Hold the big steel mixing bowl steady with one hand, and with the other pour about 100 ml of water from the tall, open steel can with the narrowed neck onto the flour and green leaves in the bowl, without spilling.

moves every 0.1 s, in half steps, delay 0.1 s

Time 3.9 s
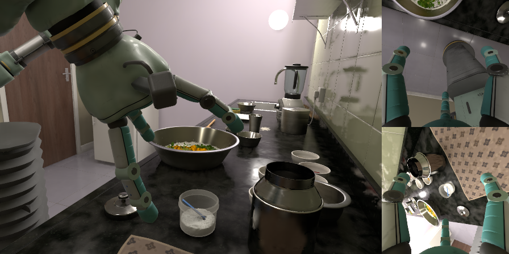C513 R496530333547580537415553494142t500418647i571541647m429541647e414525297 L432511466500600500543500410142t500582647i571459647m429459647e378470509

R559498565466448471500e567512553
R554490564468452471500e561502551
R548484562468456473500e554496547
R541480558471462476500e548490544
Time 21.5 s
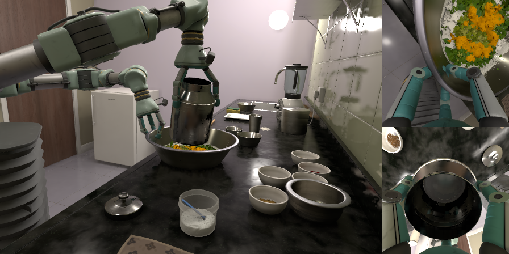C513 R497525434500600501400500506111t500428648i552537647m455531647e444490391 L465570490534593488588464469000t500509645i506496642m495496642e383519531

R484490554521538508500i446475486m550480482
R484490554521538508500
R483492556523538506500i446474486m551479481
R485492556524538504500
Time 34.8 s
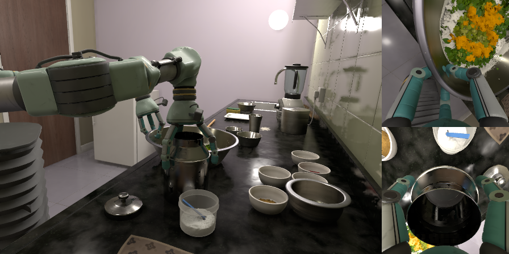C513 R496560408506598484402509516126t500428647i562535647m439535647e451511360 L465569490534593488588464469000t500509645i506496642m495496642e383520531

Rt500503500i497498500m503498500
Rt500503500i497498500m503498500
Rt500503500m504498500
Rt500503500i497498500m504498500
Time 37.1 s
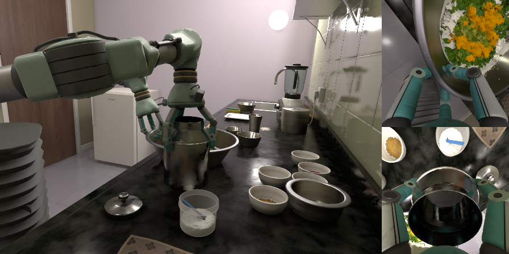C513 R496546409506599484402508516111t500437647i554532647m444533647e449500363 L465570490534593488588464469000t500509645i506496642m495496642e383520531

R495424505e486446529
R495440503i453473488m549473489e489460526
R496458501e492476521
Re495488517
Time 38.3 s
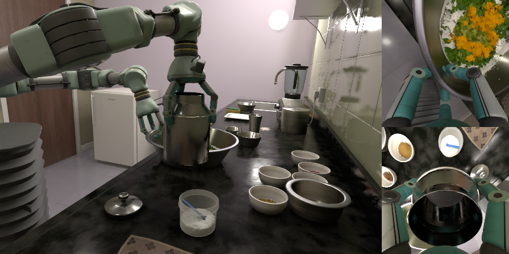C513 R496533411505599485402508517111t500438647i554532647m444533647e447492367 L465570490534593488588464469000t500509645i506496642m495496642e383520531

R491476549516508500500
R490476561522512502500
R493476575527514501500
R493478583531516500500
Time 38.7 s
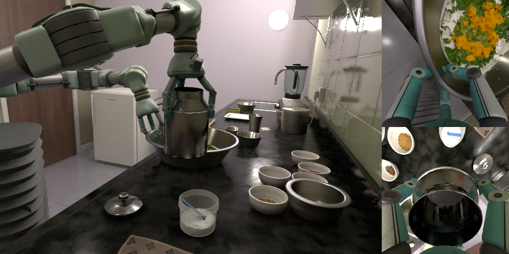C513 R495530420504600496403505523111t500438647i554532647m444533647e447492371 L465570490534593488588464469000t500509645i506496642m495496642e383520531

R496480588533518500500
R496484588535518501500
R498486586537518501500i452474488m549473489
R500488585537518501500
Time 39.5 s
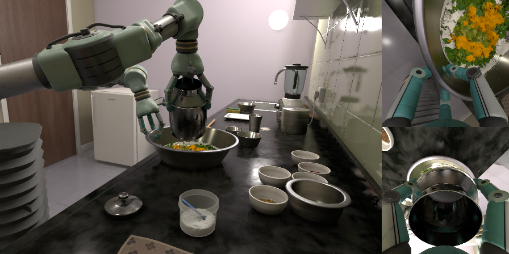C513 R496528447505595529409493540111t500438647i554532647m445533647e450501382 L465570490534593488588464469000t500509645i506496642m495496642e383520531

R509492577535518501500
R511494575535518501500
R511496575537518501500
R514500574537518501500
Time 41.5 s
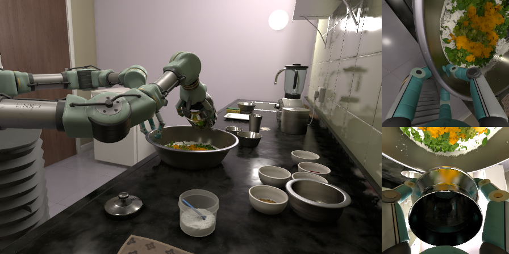C513 R505539487521563575425461553111t500437647i554532647m445533647e450531393 L465570490534593487588464469000t500509645i506496642m495496642e383520531

hold
hold
hold
hold
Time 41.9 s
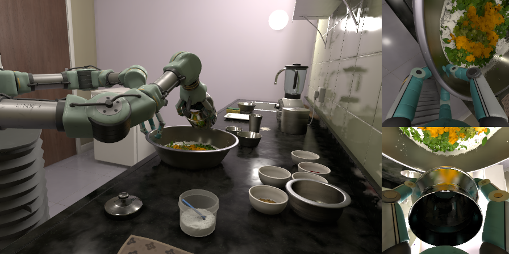C513 R505539487520563575425461553111t500438647i554532647m445533647e450531393 L465570490534593487588464469000t500509645i506496642m495496642e383520531

R495490495
hold
hold
hold
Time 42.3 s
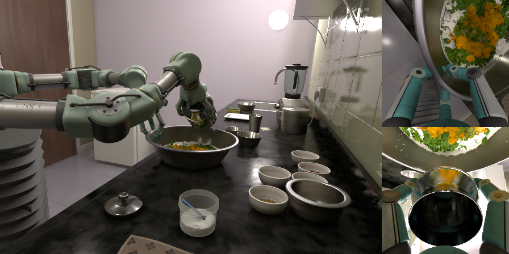C513 R504539487520563575425461553111t500438647i554532647m445533647e451531393 L465570490534593487588464469000t500509645i506496642m495496642e383520531

hold
R497502497511500497500i451478489
R497512497518500494500
R497518495525502492500
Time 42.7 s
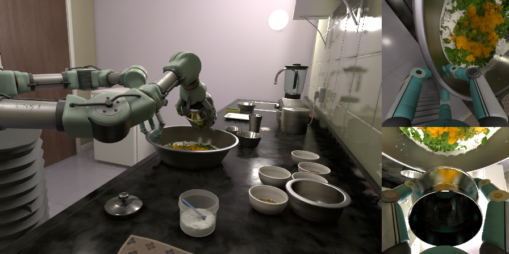C513 R504539487521561576425460552111t500438647i554532647m445533647e451534392 L465570490534593487588463469000t500509645i506496642m495496642e383520531

R498518493527502493500
R496514491529500493500
R496514491529500493500t500539494i451471487m549470487
R494514490529500493500e484574492
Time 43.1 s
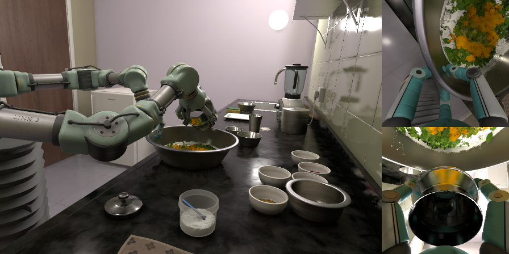C513 R505543486523548584423456546110t500438647i554532647m445533647e450545387 L465570490534593487588464469000t500509645i506496642m495496642e383520531

R494512492527500491500
R494504492525500492500
R494496492522500493500
R495488495520500495500
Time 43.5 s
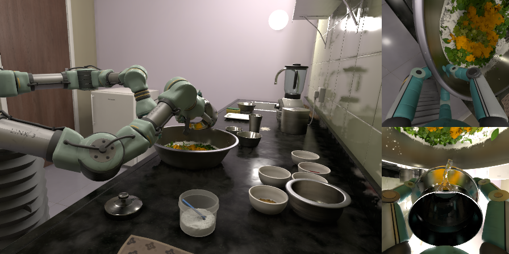C513 R504545486525537589422454541110t500437647i555531647m446533647e447555385 L465570490534593488588464469000t500509645i506496642m495496642e383519531

R495488495516500496500
R497490495511500497500
hold
hold
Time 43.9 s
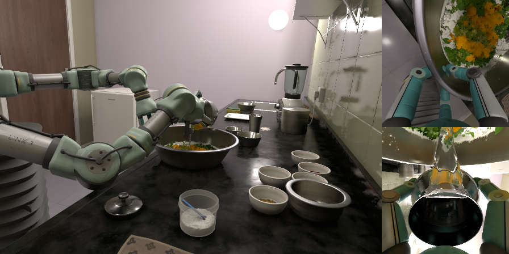C513 R504544485526530592421452538110t500437647i555531647m446533647e446558385 L465570490534593488588464469000t500509645i506496642m495496642e383520531

hold
hold
hold
hold
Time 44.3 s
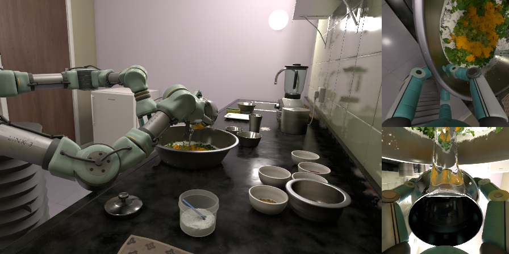C513 R504544485526530592421452538110t500437647i555531647m446533647e446558385 L465570490534593488588464469000t500509645i506496642m495496642e383520531

hold
hold
hold
hold
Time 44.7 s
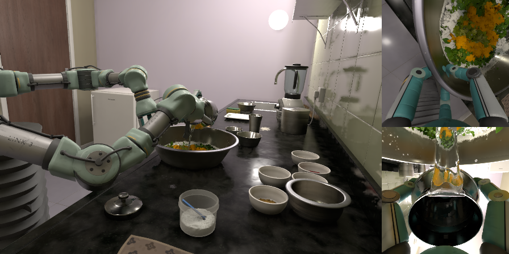C513 R504544485526530592421452538110t500437647i555531647m446533647e446558385 L465570490534593488588464469000t500509645i506496642m495496642e383520531

hold
hold
hold
hold
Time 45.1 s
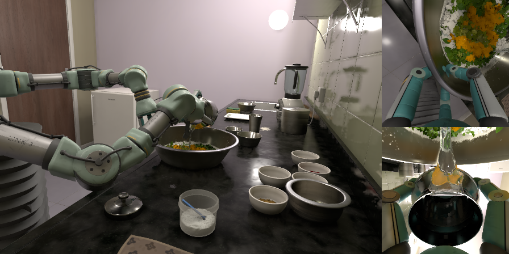C513 R504544485526530592421452538110t500437647i555531647m446533647e446558385 L465570490534593488588464469000t500509645i506496642m495496642e383520531

R496494499500500500500
R496496501494500500500
R497498503487500503500
R497492505478500507500
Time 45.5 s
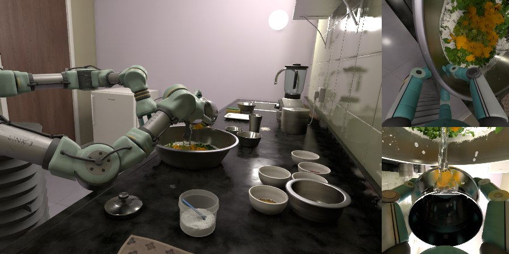C513 R504544485525532591421452539110t500437647i555531647m446533647e446557385 L465570490534593488588464469000t500509645i506496642m495496642e383520531

R498482506471500507500
R498472506466500510500
R499466504464500509500
R499464504464500509500
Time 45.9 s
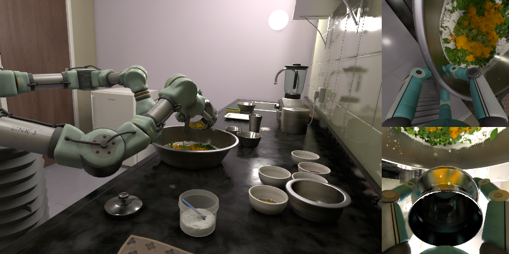C513 R504543487523547585423456546110t500437647i555531647m446533647e449544389 L465570490534593488588464469000t500509645i506496642m495496642e383520531

R498462501464500509500
R498460499466500510500
R496458499469500508500
R497462497473500507500
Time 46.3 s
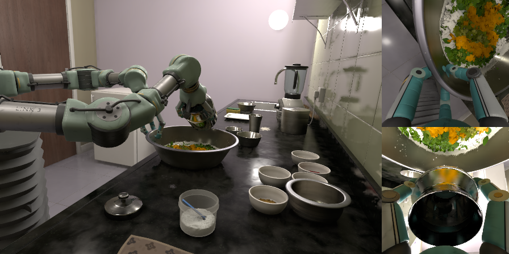C513 R505539487520565574425462554110t500437647i555531647m445533647e450528396 L465570490534593488588464469000t500509645i506496642m495496642e383520531

R497468497480500505500
R497476497487500503500
R497482497491500502500
hold
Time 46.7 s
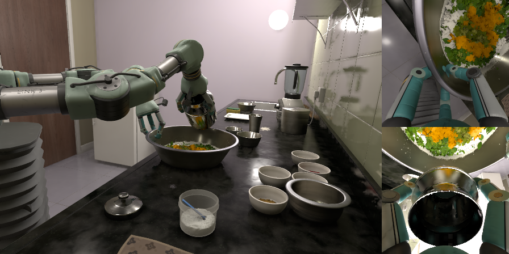C513 R505535487518574565426466559110t500437647i555531647m445533647e448518401 L465570490534593487588463469000t500509645i506496642m495496642e383520531

R495490495
hold
hold
hold
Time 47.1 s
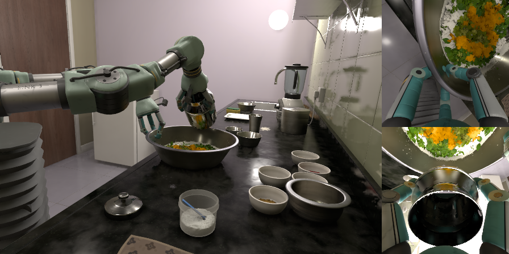C513 R505535487517575564427467559110t500437647i555531647m445533647e448517402 L465570490534593487588463469000t500509645i506496642m495496642e383520531

hold
hold
hold
R497494497
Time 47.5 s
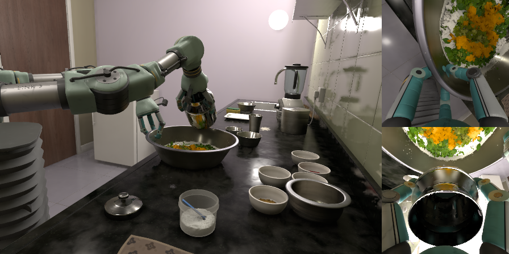C513 R505535487517575564427467559110t500437647i555531647m445533647e448517402 L465570490534593487588463469000t500509645i506496642m495496642e383520531

hold
hold
R495494497
hold
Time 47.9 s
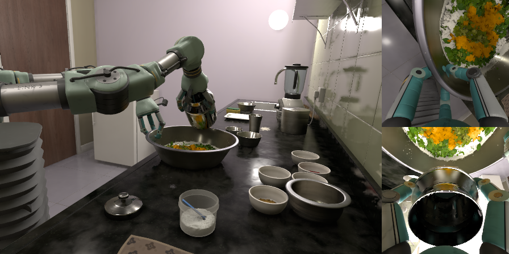C513 R505535487517575564427467559110t500437647i555531647m445533647e448517402 L465570490534593487588464469000t500509645i506496642m495496642e383520531

hold
hold
hold
hold
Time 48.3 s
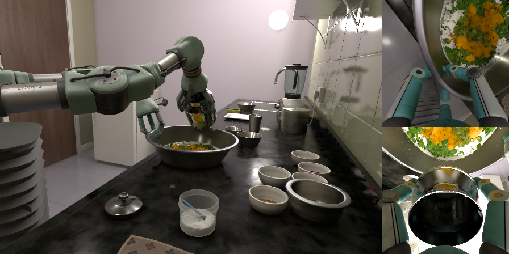C513 R505535487517575564427467559110t500437647i555531647m445533647e448517402 L465570490534593487588464469000t500509645i506496642m495496642e383520531

hold
hold
hold
hold
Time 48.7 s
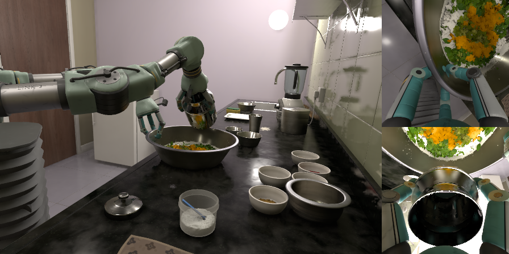C513 R505535487517575564427467559110t500437647i555531647m445533647e448517402 L465570490534593487588464469000t500509645i506496642m495496642e383520531

hold
hold
hold
hold
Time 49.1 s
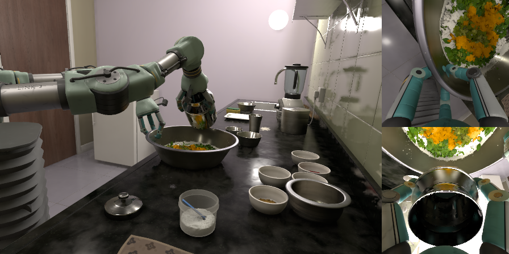C513 R505535487517575564427467559110t500437647i555531647m445533647e448517402 L465570490534593487588464469000t500509645i506496642m495496642e383520531

hold
hold
hold
hold
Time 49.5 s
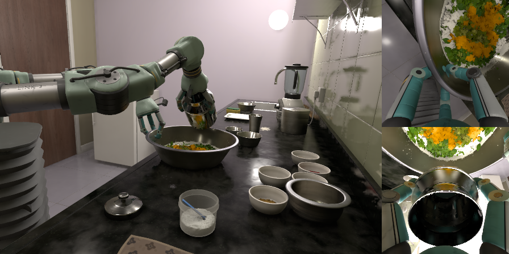C513 R505535487517575564427467559110t500437647i555531647m445533647e448517402 L465570490534593487588464469000t500509645i506496642m495496642e383520531

hold
hold
hold
hold
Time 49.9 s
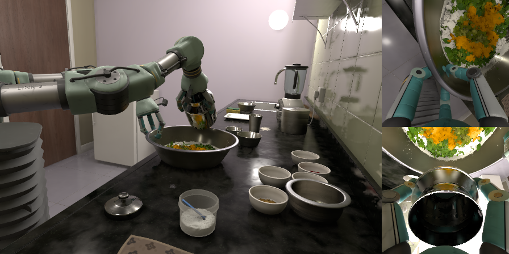C513 R505535487517575564427467559110t500437647i555531647m445533647e448517402 L465570490534593487588464469000t500509645i506496642m495496642e383520531

hold
hold
hold
hold
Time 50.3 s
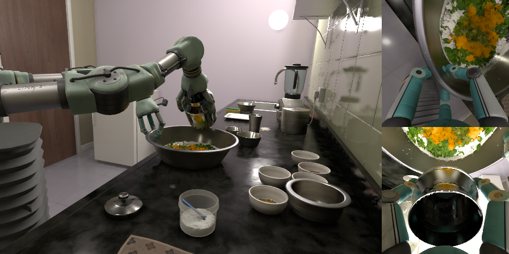C513 R505535487517575564427467559110t500437647i555531647m445533647e448517402 L465570490534593487588464469000t500509645i506496642m495496642e383520531

hold
hold
hold
hold
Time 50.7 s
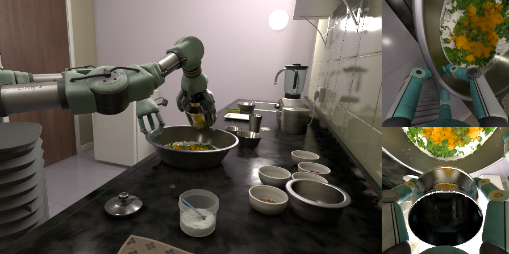C513 R505535487517575564427467559110t500437647i555531647m445533647e448517402 L465570490534593487588464469000t500509645i506496642m495496642e383520531

hold
hold
hold
hold
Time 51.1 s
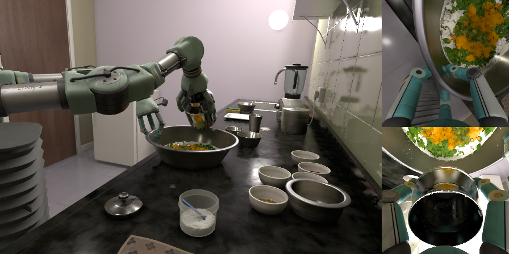C513 R505535487517575564427467559110t500437647i555531647m445533647e448517402 L465570490534593487588464469000t500509645i506496642m495496642e383520531

hold
hold
hold
hold
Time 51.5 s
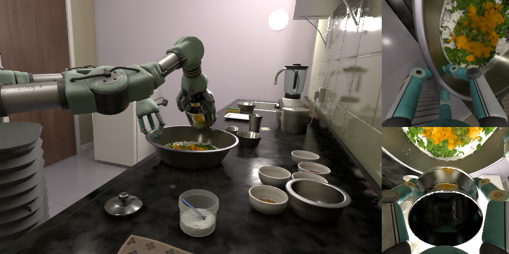C513 R505535487517575564427467559110t500437647i555531647m445533647e448517402 L465570490534593487588464469000t500509645i506496642m495496642e383520531

hold
hold
hold
hold
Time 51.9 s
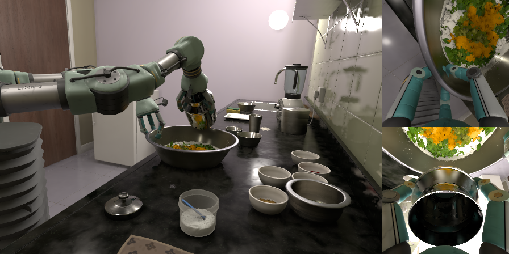C513 R505535487517575564427467559110t500437647i555531647m445533647e448517402 L465570490534593487588464469000t500509645i506496642m495496642e383520531

hold
hold
hold
hold
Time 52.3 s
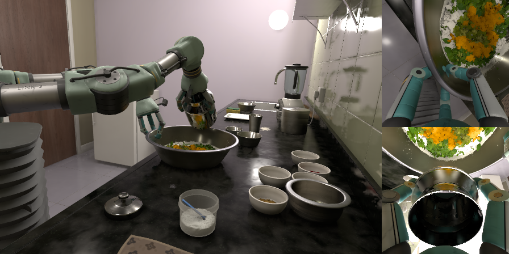C513 R505535487517575564427467559110t500437647i555531647m445533647e448517402 L465570490534593487588464469000t500509645i506496642m495496642e383520531

hold
hold
hold
hold
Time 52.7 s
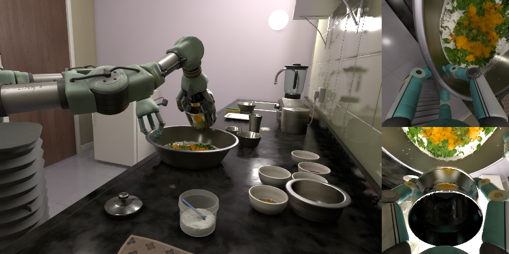C513 R505535487517575564427467559110t500437647i555531647m445533647e448517402 L465570490534593487588464469000t500509645i506496642m495496642e383520531

hold
hold
hold
hold
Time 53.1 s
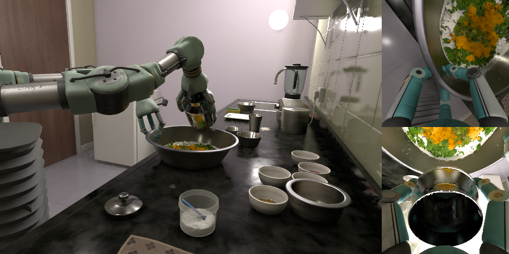C513 R505535487517575564427467559110t500437647i555531647m445533647e448517402 L465570490534593487588464469000t500509645i506496642m495496642e383520531

hold
hold
hold
Rt500540494i451472486m550471486
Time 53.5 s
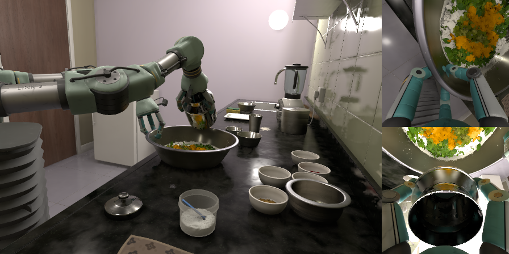C513 R505535487517575564427467559110t500437647i555531647m445533647e448517402 L465570490534593487588464469000t500509645i506496642m495496642e383520531

hold
hold
hold
hold
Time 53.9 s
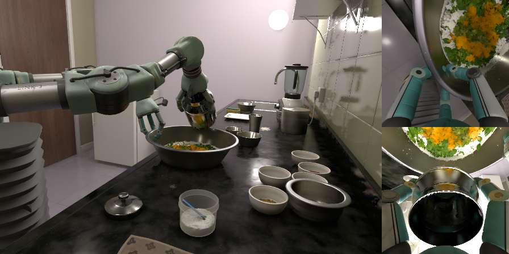C513 R505535487517575564427467559110t500438647i555531647m446534647e448517402 L465570490534593487588464469000t500509645i506496642m495496642e383520531

hold
hold
hold
Rm549469486
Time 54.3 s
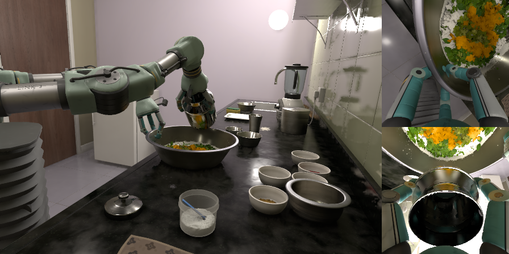C513 R505535487517575564427467559110t500438647i555531647m446534647e448517402 L465570490534593487588464469000t500509645i506496642m495496642e383520531

hold
hold
hold
hold
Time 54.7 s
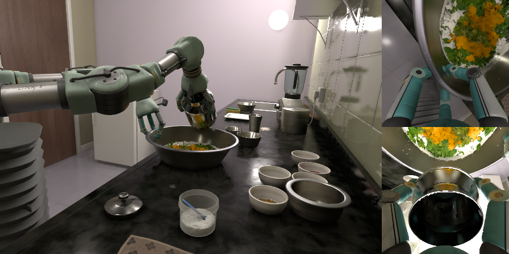C513 R505535487517575564427467559110t500438647i555531647m446534647e448517402 L465570490534593487588464469000t500509645i506496642m495496642e383520531

hold
hold
hold
hold
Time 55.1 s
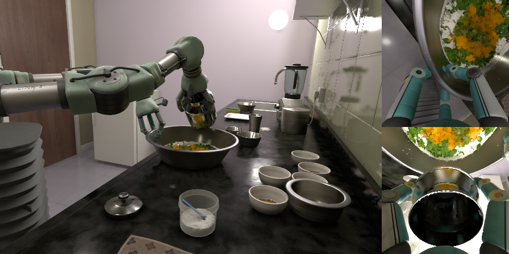C513 R505535487517575564427467559110t500438647i555531647m446534647e448517402 L465570490534593487588464469000t500509645i506496642m495496642e383520531

hold
hold
hold
hold
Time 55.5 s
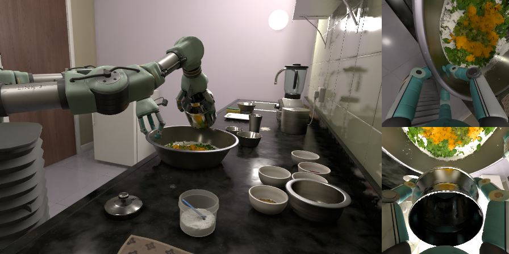C513 R505535487517575564427467559110t500438647i555531647m446534647e448517402 L465570490534593487588463469000t500509645i506496642m495496642e383520531

hold
hold
Ri450473486m548469486
hold
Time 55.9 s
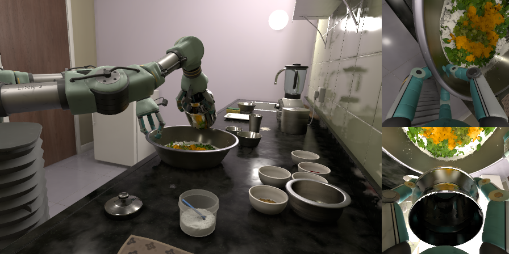C513 R505535487517575564427467559110t500438647i555531647m446534647e448517402 L465570490534593487588463469000t500509645i506496642m495496642e383520531

hold
hold
hold
hold
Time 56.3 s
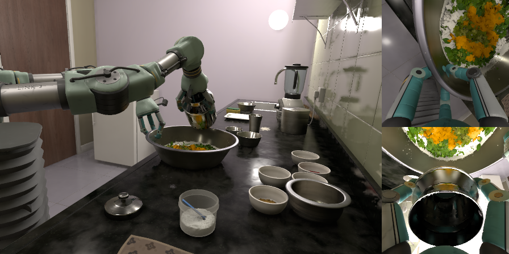C513 R505535487517575564427467559110t500438647i555531647m446533647e448517402 L465570490534593487588463469000t500509645i506496642m495496642e383520531

hold
hold
hold
hold
